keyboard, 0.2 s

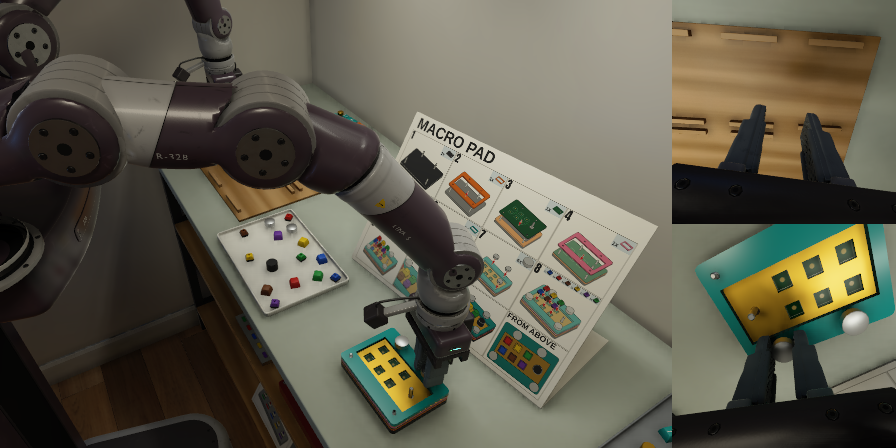R 130 640 454, -1 100 0, -31 0 95, 21. L -258 563 1085, 0 100 -1, -41 0 91, 36. Base. Camera 683, -1 63 78, 100 1 0

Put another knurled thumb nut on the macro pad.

R> e25 x4
